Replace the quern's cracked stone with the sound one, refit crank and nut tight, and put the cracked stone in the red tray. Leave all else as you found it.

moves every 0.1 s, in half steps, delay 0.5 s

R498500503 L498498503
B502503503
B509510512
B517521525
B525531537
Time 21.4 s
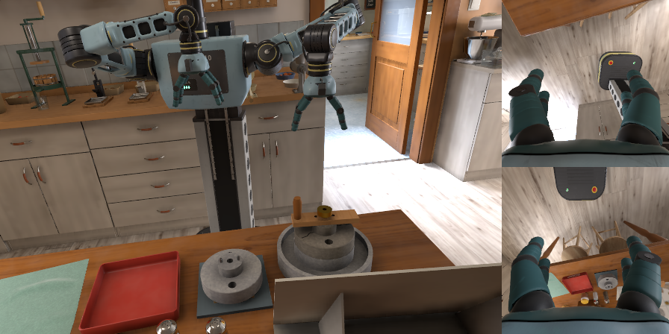C526 R458557485500600500599500488112t519434631i519566631m481566631r481434631e383515483 L543574462500600500401500512112t519566631i519434631m481434631r481566631e576509530

L509506494 B531540547
B536546554
B539550559
B539551560
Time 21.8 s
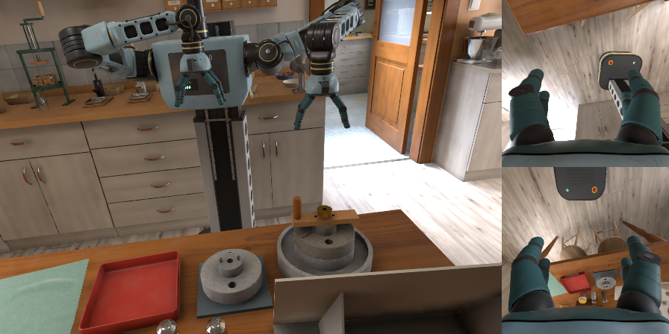C526 R463557483500600500600500491112t519434631i519566631m481566631r481434631e389515476 L549573462500600500400500509112t519566631i519434631m481434631r481566631e581509530

B538550558
R497498505 B535546554
B531540547
B525531537
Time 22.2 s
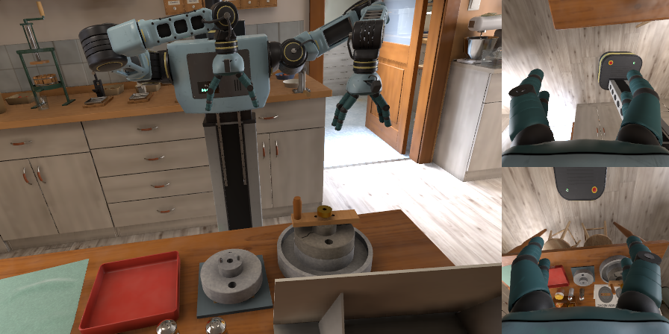C526 R488557469500600500600500504112t519434631i519566631m481566631r481434631e410515457 L576574459500600500400500496112t519566631i519434631m481434631r481566631e595510532

B517521526
B509511513
hold
hold
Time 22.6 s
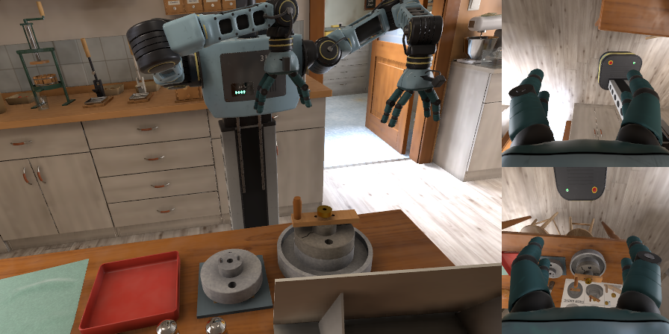C526 R522557458499600500598500521112t519434631i519566631m481566631r481434631e447515433 L610574463499600500402500479112t519566631i519434631m481434631r481566631e616509538

hold
hold
hold
hold
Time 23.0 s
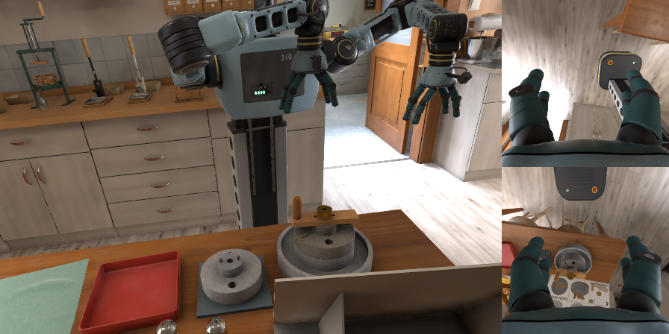C526 R535557455499600500596500527112t519434631i519566631m481566631r481434631e465515424 L622574466499600500404500473112t519566631i519434631m481434631r481566631e626509543

hold
R494498501
hold
hold
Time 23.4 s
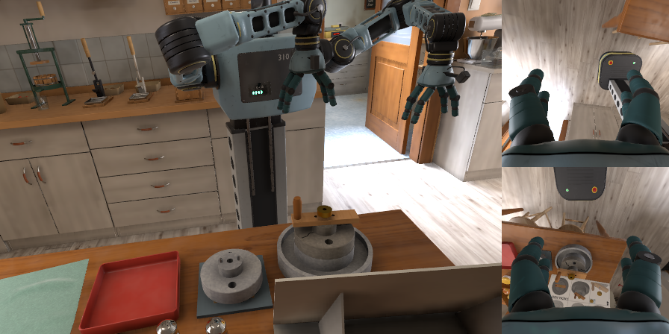C526 R534557456500600500596500527112t519434631i519566631m481566631r481434631e466515424 L622574466500600500404500473112t519566631i519434631m481434631r481566631e626509542

hold
hold
R496504481500518500500t500508500i500492500m500492500r500508500
R495512459500540500500t500512500i500488500m500488500r500512500
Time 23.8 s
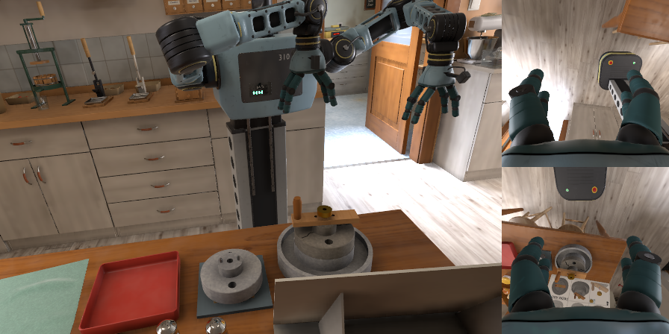C526 R534557456500600500596500527112t519434631i519566631m481566631r481434631e466515424 L621574466500600500404500473112t519566631i519434631m481434631r481566631e626509542

R494522426500570500500t500511500i500489500m500489500r500511500
R495528402498590499500t500511499i500489499m500489499r500510499
R494532385498604499500t500511500i500489500m500489500r500511500
R493534380498610499500t500511500i500489500m500489500r500511500e468508494
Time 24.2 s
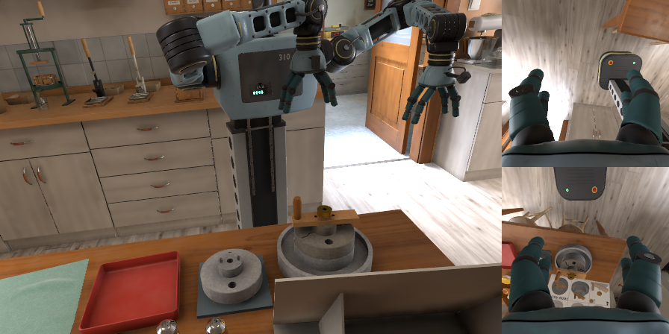C526 R534557455500600500596500527112t519434631i519565631m481565631r481435631e466515424 L622574466500600500404500473112t519566631i519434631m481434631r481566631e626509542

R493536375498612499500t500512500i500488500m500488500r500512500e474508496
R493536375498610499500t500512500i500489500m500489500r500511500e483508497
R491538374497610501500t500512500i500489500m500489500r500511500e495510497
R491538374497610501500t500512500i500488500m500488500r500512500
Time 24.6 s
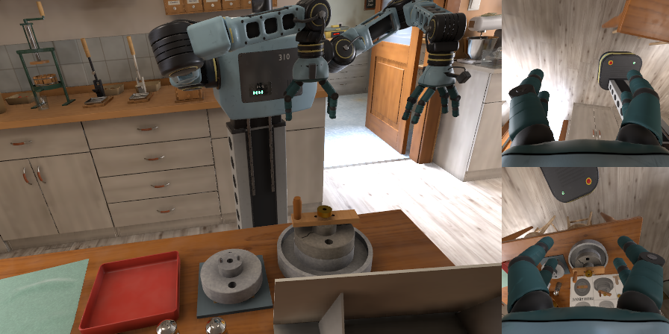C526 R534561442500600501599500486085t519450631i519551631m481551631r481448631e462516423 L622574466500600500404500473112t519566631i519434631m481434631r481566631e626509542

R493542380497612501500t500512500i500488500m500488500r500512500
R493542390496612500500t500505500i500488500m500488500r500512500
R495542414497612498500t500504500i500494500m500494500r500506500
R494536442496612500500i500498499m500498499r500502499e513512499
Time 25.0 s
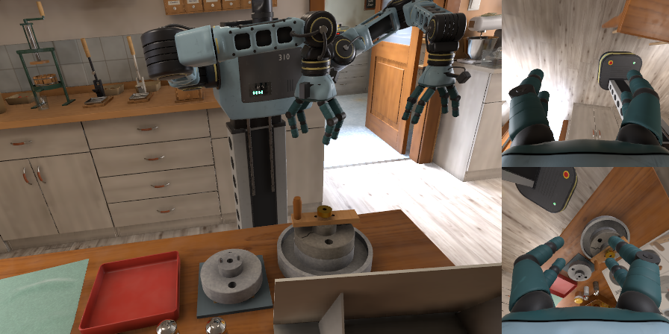C526 R533568419500600501564501423054t519467631i519537631m481537631r481463631e457518422 L622574466500600500404500473112t519566631i519434631m481434631r481566631e626509542

R496524469497612498500t500508498i500491497m500491497r500509497e507502500
R497512489498608499500t500501500i500498500m500498500r500502500e506494501
R498502499498592499500t500505498i500491498m500491498r500509498
R499500502498572499500t500497501i500502501m500502501r500498501
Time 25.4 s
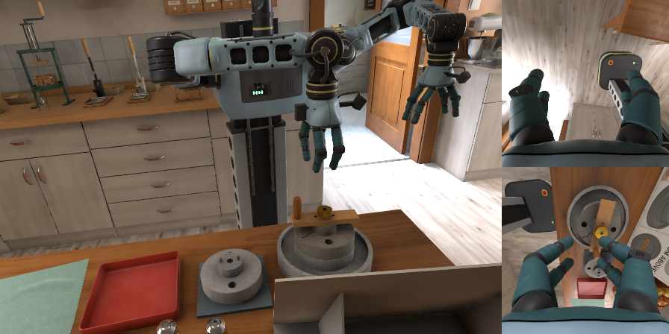C526 R532575399500600501503501400032t519476631i519524631m481524631r481476631e459522421 L622574466500600500404500473112t519566631i519434631m481434631r481566631e626509542

R497498501498544499500
hold
R496498502500506500500
hold
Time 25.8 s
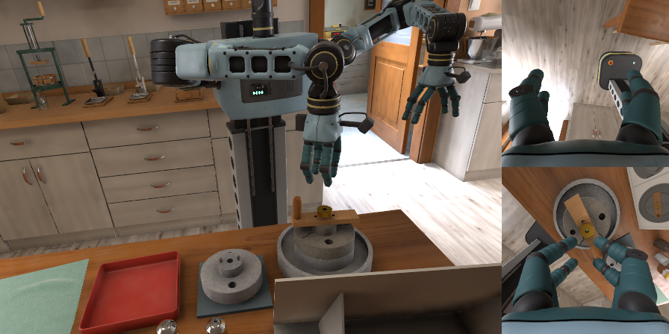C526 R532579395500600500449500414023t519481631i519520630m481520630r481480630e460522421 L622574466500600500404500473112t519566631i519434631m481434631r481566631e626509542

R498500503
hold
hold
hold
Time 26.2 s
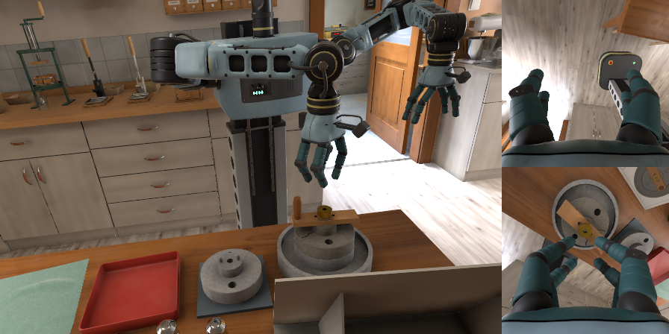C526 R532579395500600500428500430027t519478631i519521631m481521631r481479631e459522421 L622574466500600500404500473112t519566631i519434631m481434631r481566631e626509542

R496498502
hold
hold
R496498502
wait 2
R498500499500518500500
R501500498500542500500
R503500495500572500500
R504500493500592500500e511490505
R504512493500598500500
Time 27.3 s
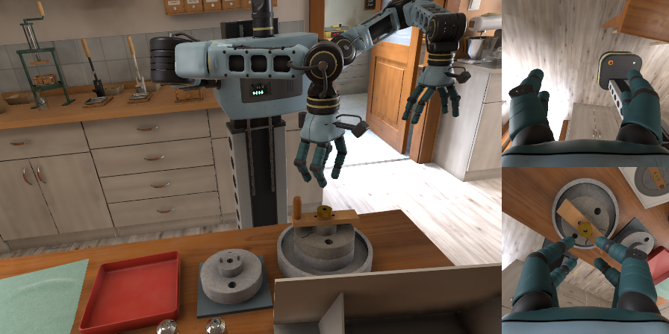C526 R532578395500600500429500430027t519478631i519521631m481521631r481479631e459521421 L622574466500600500404500473112t519566631i519434631m481434631r481566631e626509542

R503528495498588499500
R502556497498560499500
R498576499
R497580501500510500500
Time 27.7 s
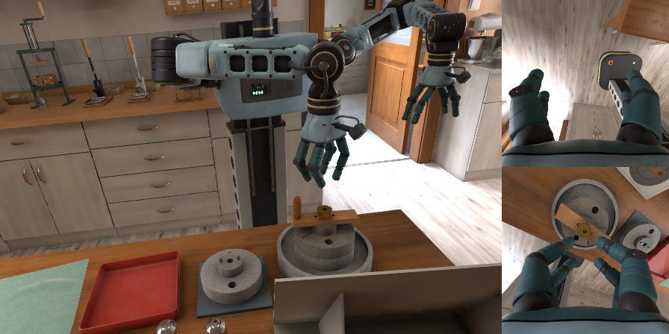C526 R532579395500600500416500446027t519478631i519521631m481521631r481478631e460522421 L622574466500600500404500473112t519566631i519434631m481434631r481566631e626509542

R499570502
R499554502
R496540502
R496524502
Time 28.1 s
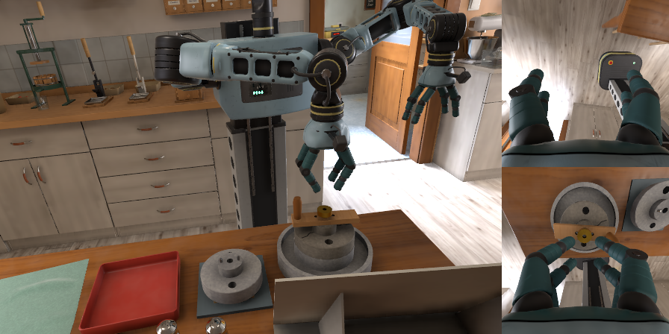C526 R533583394500600500400500494027t519478631i519521631m481521631r481478631e462522421 L622574466500600500404500473112t519566631i519434631m481434631r481566631e626509542

hold
hold
hold
Rt500506500i500495500m500495500r500505500
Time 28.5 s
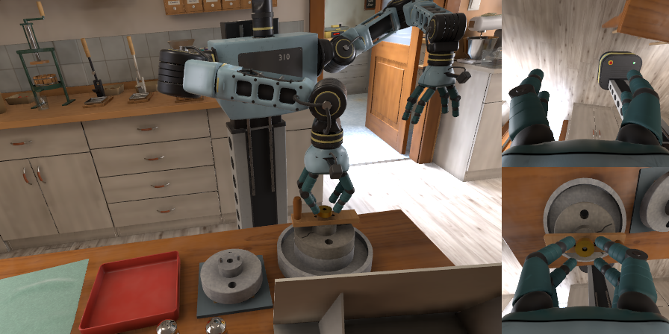C526 R534596394500600500400500499027t519478631i519521631m481521631r481478631e463528420 L622574466500600500404500473112t519566631i519434631m481434631r481566631e626509542

hold
Rt500506500i500495500m500495500
Rt500506500i500495500m500495500r500505500
Rt500506500i500495500m500495500r500505500
Rt500500499i500495500m500495500r500505500
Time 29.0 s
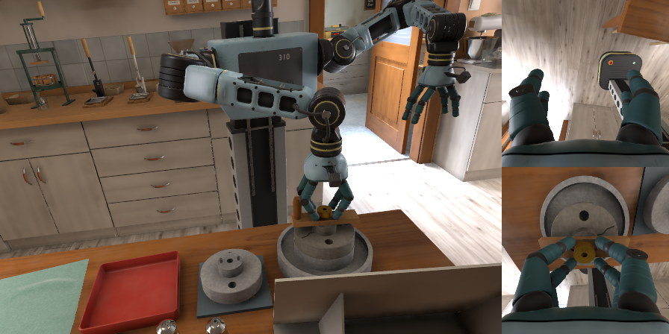C526 R533599394500600500400500499027t519479631i519521631m481521631r481479631e463529420 L622574466500600500404500473112t519566631i519434631m481434631r481566631e626509542

Ri500495500m500495500r500505500
Rt500499499i500500499m500495500r500501500
Rt500506499i500496498m500496498r500505498
Rt500511497i500490496m500491496r500512495
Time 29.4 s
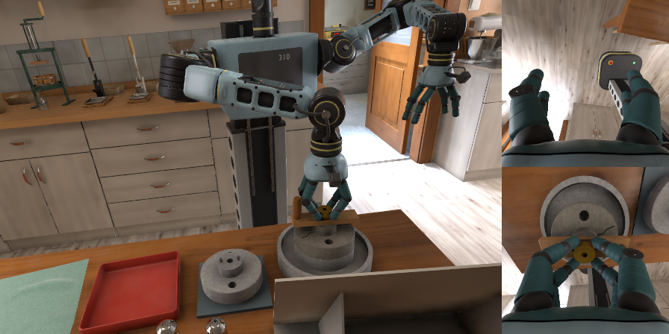C526 R533599394500600500400500499013t519486632i519515631m481515631r481484631e463529420 L622574466500600500404500473112t519566631i519434631m481434631r481566631e626509542

R497498501500492500500t500512496i500487495m500489494r500515493
R497498501500452500500i500487494m500488494e502498501
R496498500500404500500i500486494m500488494r500513494
R496496500500368500500t499509496i500485493m500488494r500513494
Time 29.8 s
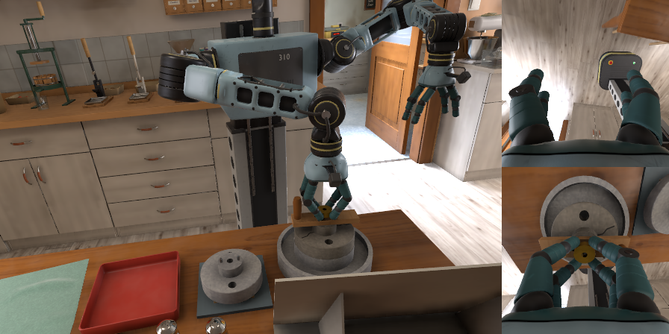C526 R533599394500600500400500499012t519485631i519513631m481511631r481486632e463529420 L621574466500600500404500473112t519566631i519434631m481434631r481566631e626509542

R496496500500354500500t499509496i500484493m500488494r500515493e500504500
R496496500500350500500t498508496i500483492m500488494r500516492
R497494501500350500500t498508497i500482492r500517492
R499494502500348500500m500490495
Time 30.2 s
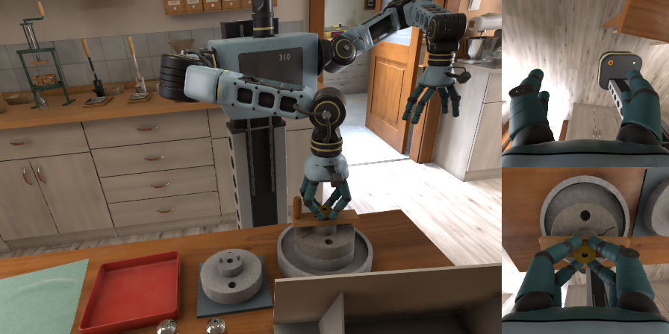C526 R534599394500600500400500491007t519489631i519511630m481509630r481490630e463530420 L622574466500600500404500473112t519566631i519434631m481434631r481566631e626509542

R499496502500350500500e500508500
R497496501500350500500
R496496502500350500500
R496496502500350500500e503504499
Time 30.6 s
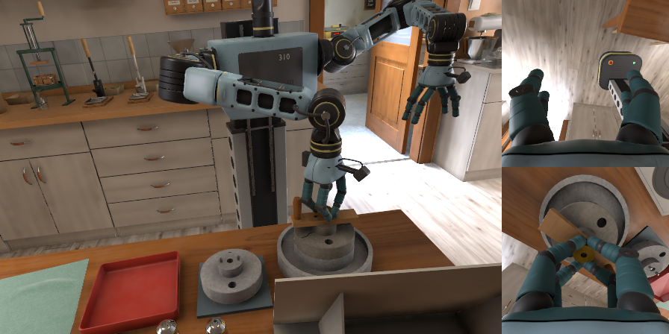C526 R533599393500600500437500422000t521493629i519510630m481503628r481490630e462530420 L621574466500600500404500473112t519566631i519434631m481434631r481566631e626509542

R496496502500350500500
R496496502499350502500
R496496502499350502500e507506500
R496496502499350502500
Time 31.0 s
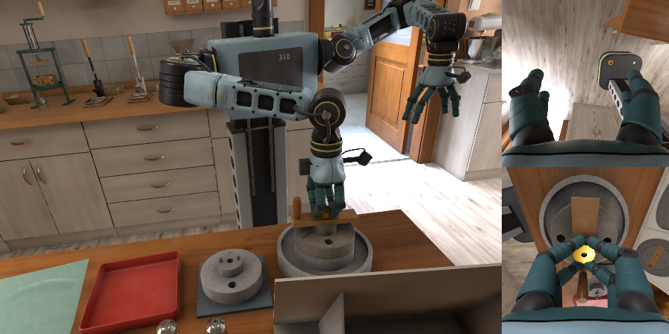C526 R534599393500600499531500405000t521493629i519510630m481504628r481492630e462532420 L622574466500600500404500473112t519566631i519434631m481434631r481566631e626509542

R496496502499350502500
R496496502499350502500e504504500
R494496501499350502500
R494496501499350502500e504500500
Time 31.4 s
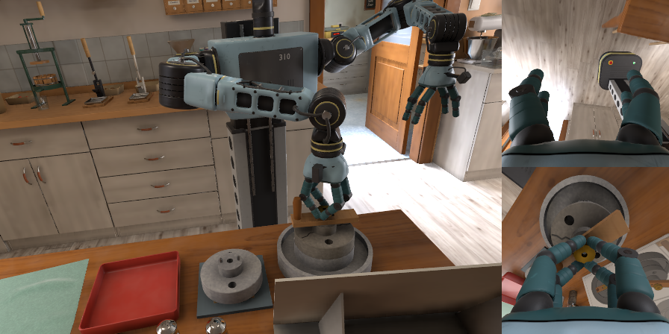C526 R534599393500600500593499464000t521494629i519510631m481504629r481492630e462533420 L622574466500600500404500473112t519566631i519434631m481434631r481566631e626509542

R494496501500350500500
R494496501500350500500
R494496501500350500500e502498501
R494496501497350501500
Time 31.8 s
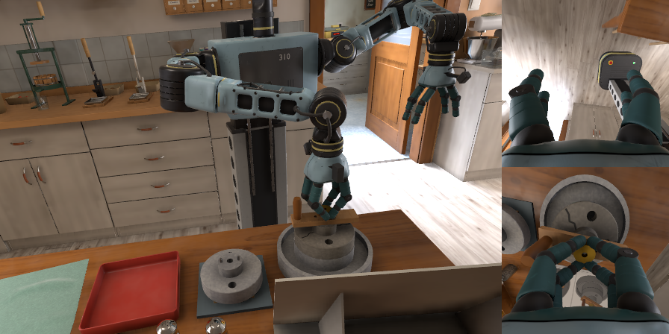C526 R534599393500600500592500540000t521494629i519510631m481504629r481492630e462534420 L622574466500600500404500473112t519566631i519434631m481434631r481566631e626509542

R496496500497350501500
R494496499498350499500
R496496500500358500500e500502500
R496496500500400500500
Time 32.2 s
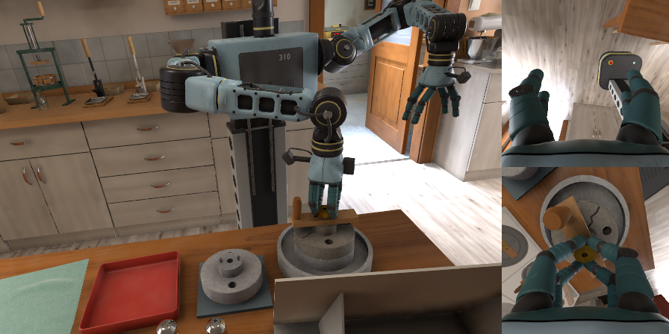C526 R534599394500600500527500596000t521494629i519510631m481504629r481492630e462535420 L622574466500600500404500473112t519566631i519434631m481434631r481566631e626509542

R497496498500446500500
hold
hold
hold
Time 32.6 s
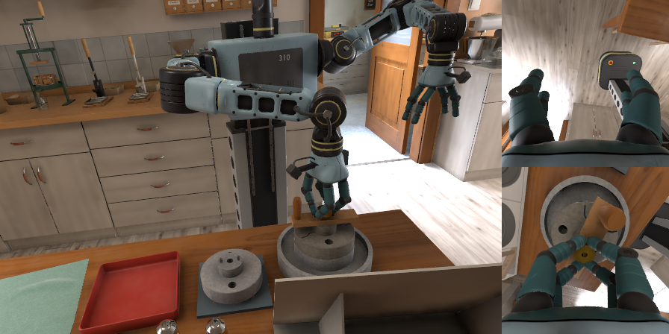C526 R534599394500600500443500582000t521494629i519510631m481504629r481492630e462536420 L622574466500600500404500473112t519566631i519434631m481434631r481566631e626510542

hold
Rt499506496i500484492m500491494r500513493
R497492498t499499499i500494496m500500498r500504497
R497488498t499491501i500505500m500511502r500493501
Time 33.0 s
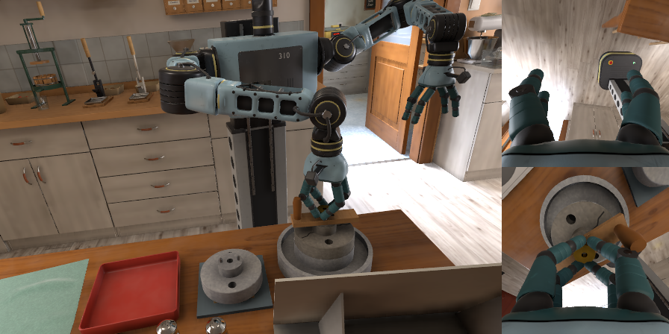C526 R534599394500600500413500549000t521494629i519510630m481504629r481492630e462536420 L622574466500600500404500473112t519566631i519434631m481434631r481566631e626509542

R498484496498510499500t499488502i500509501m500514503r500489502
R498484496498552499500t498488502i500509501m500515503r500489502
R497488498498598499500t498493501i500507501m500512502r500492501e502492501
R497492501500632500500t498498500i500502500m500506500r500497500e503490502
R497494501500646500500t499501500m500501500e503488502
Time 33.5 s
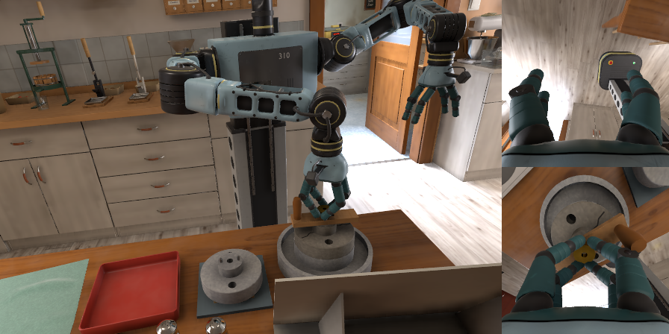C526 R534599394500600500412500548005t521491629i519511630m481507628r481490630e462536420 L622574466500600500404500473112t519566631i519434631m481434631r481566631e626509542

R498494503500650500500m500498500r500501500
R498496503501650498500m500497500
R498498503501650498500
R497500501501650498500e502494501
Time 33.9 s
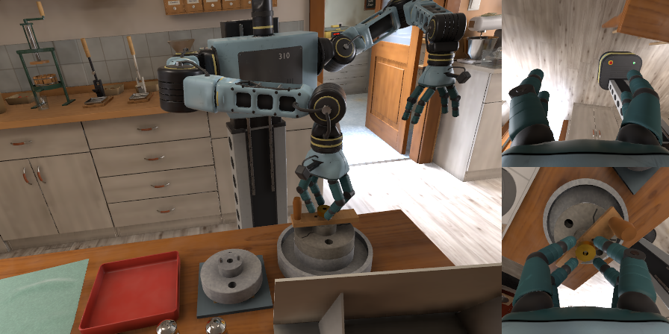C526 R533596393500600499442501582024t519480631i519520631m481522631r481480631e462534420 L621574466500600500404500473112t519566631i519434631m481434631r481566631e626509542

R497500501500650500500
R497498501500650500500
R497498501500650500500
R497498501501650498500e503498499
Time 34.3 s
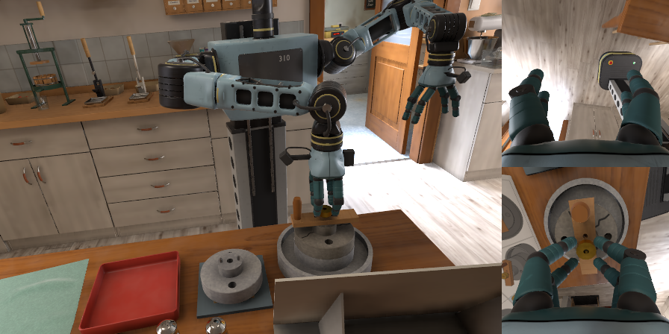C526 R534596393500600500527500596023t518481631i519519631m481520631r481481631e461533420 L622574466500600500404500473112t519566631i519434631m481434631r481566631e626510542

R497500501501650498500
R498500503500650500500e503488502
R498500503500650500500
R499498502498650499500
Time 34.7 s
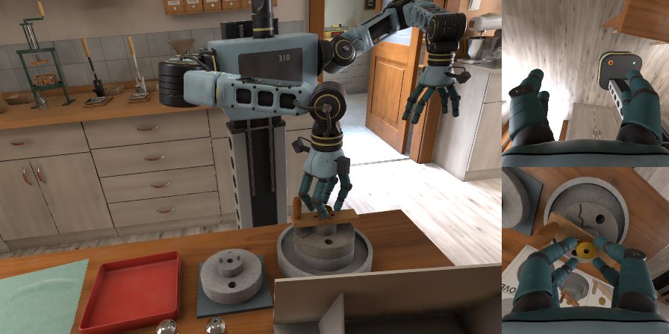C526 R534596393500600500587500550023t518481631i519519631m481519631r481481631e462532420 L622574466500600500404500473112t519566631i519434631m481434631r481566631e626510542

R497498501498650499500
R497498501498650499500e502494501
R496498502501650498500
R496498502501650498500e504490500
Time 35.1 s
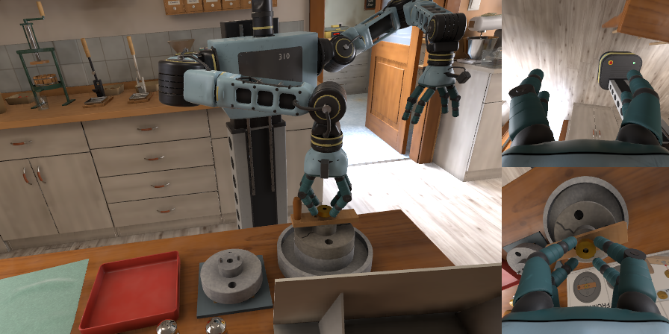C526 R533596393500600500593500464023t518481631i519519631m481519631r481481631e462532420 L621574466500600500404500473112t519566631i519434631m481434631r481566631e626509542

R497498501501650498500
R497498501500650500500e503490502
R497502501500650500500
R498506503498650499500e506490501
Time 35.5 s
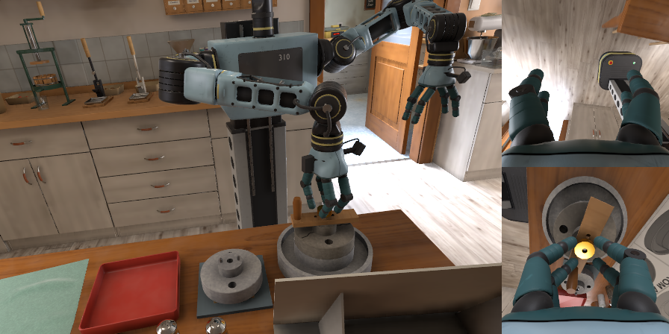C526 R534596393500600500531500405023t518481631i519519631m481519631r481481631e462531420 L622574466500600500404500473112t519566631i519434631m481434631r481566631e626509542

R498510503498650499500
R497514501500642500500
R497510501500602500500
hold
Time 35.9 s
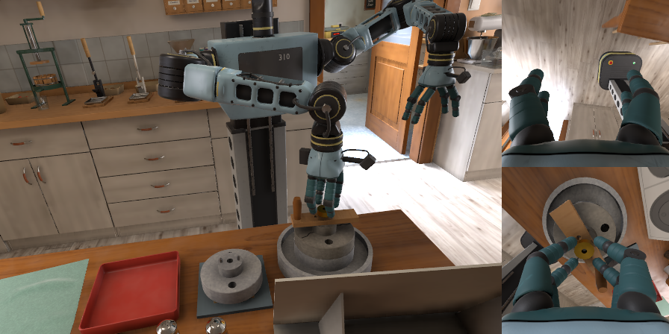C526 R534596393500600500437500422023t518481631i519519631m481519631r481481631e463529420 L622574466500600500404500473112t519566631i519434631m481434631r481566631e626509542

hold
hold
hold
Rt500505500i500495500m500495500r500506500
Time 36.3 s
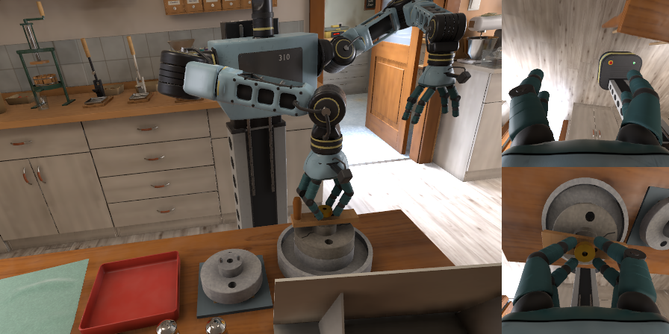C526 R533598393500600500400500493023t518481631i519519631m481519631r481481631e463528420 L622574466500600500404500473112t519566631i519434631m481434631r481566631e626510542

hold
Rt500505500i500495500m500495500r500506500
Rt500505500i500495500m500495500r500503500
Rt500505500i500495500m500497500r500500499
Rt500505500i500495500m500500499
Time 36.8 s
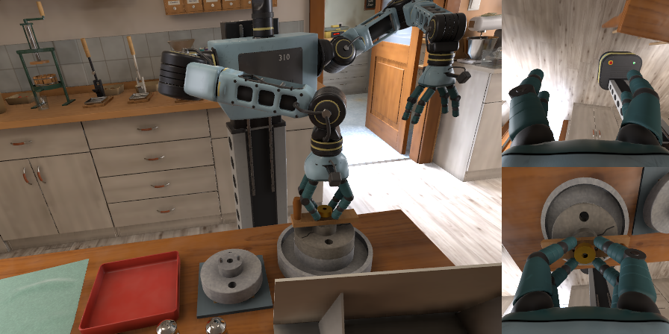C526 R534598393500600500400500500021t518482631i519519631m481518631r481482631e463528420 L622574466500600500404500473112t519566631i519434631m481434631r481566631e626509542

Rt500506500i500495500m500500499
Rt500506500i500495500
Rt500502499i500498499m500497499r500502499
Rt500504497i500493497m500492498r500507498
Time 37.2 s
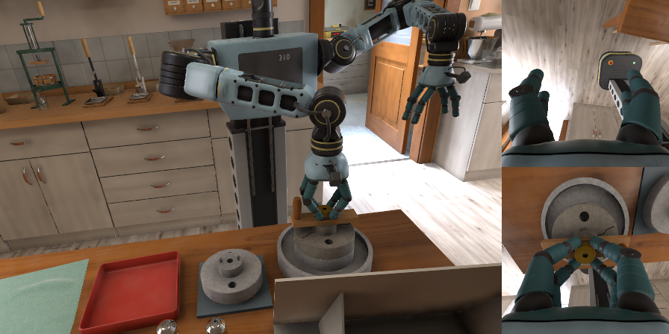C526 R534598393500600500400500500010t518487631i519513631m481514632r481485632e463528420 L622574466500600500404500473112t519566631i519434631m481434631r481566631e626509542

Rt500507495i500489494m500487495r500512496
Rt500509496i500487494m500486495r500513495
R498498503500492500500t500505498i500492496m500491496r500508497
R499498502500452500500i500493497m500492497r500508497e502500501
R499498502500404500500
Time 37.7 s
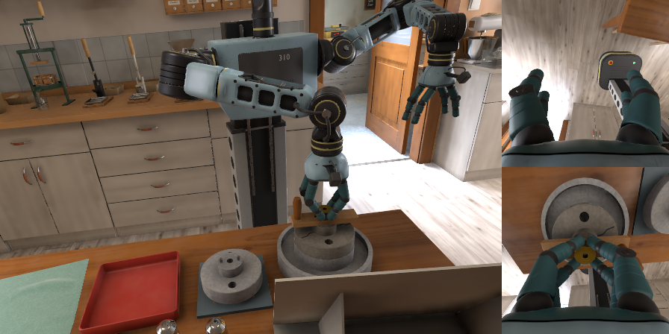C526 R534598393500600500400500500001t519492631i519509631m481513631r481486631e463528420 L622574466500600500404500473112t519566631i519434631m481434631r481566631e626509542

R499498502500368500500e500506500
R496498502500354500500i500491496m500491496r500510496
R496498502500352500500t499505498i500490496m500489496r500511496
R496498502500350500500t499506497i500489495m500488495r500512495e498510499
R496498502500350500500
